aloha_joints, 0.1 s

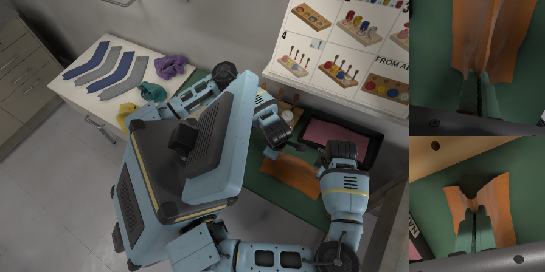R joints 140 36 -98 92 102 -90 115, 563 -187 898, 1 0 -100, -87 -50 -1, 2. L joints 137 7 -90 97 95 -94 30, 467 -27 897, 13 8 -99, -86 -49 -16, 2. Torso joints 288. Base. Camera 148 -361 1813, 9 51 -85, 90 -41 -15
[2.396, 0.126, -1.573, 1.695, 1.659, -1.648, 0.518, 0.02, 2.444, 0.624, -1.711, 1.602, 1.778, -1.578, 2.010, 0.02, 0.288, 0.000, 0.000, 0.000]

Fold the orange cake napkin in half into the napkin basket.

[2.445, 0.103, -1.568, 1.690, 1.653, -1.691, 0.528, 0.00, 2.467, 0.620, -1.688, 1.585, 1.793, -1.599, 2.002, 0.00, 0.289, 0.000, 0.000, 0.000]
